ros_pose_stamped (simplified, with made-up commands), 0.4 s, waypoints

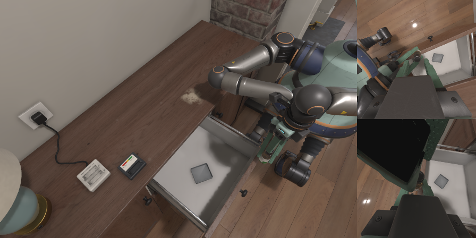R 444 -61 256, 68 6 -73, 8 -100 0, 31. L 441 -58 345, 0 0 -100, 94 -33 -1, 41. Camera 842 -100 932, -41 -38 -83, -63 78 -4
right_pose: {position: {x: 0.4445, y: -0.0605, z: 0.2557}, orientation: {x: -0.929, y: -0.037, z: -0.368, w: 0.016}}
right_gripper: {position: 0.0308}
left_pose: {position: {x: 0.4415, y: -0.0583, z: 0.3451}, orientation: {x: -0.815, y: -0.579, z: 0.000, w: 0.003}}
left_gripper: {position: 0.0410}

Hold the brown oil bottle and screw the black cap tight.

right_pose: {position: {x: 0.4444, y: -0.0613, z: 0.2557}, orientation: {x: -0.929, y: -0.037, z: -0.368, w: 0.016}}
right_gripper: {position: 0.0000}
left_pose: {position: {x: 0.4415, y: -0.0589, z: 0.3423}, orientation: {x: -0.815, y: -0.579, z: 0.001, w: 0.003}}
left_gripper: {position: 0.0418}
